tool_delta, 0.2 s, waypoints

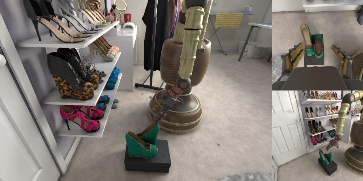R 122 618 717, -53 85 0, 3 1 100, 108. Camera 1039, 0 52 86, 100 0 0

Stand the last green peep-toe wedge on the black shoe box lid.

R513500480499500500524
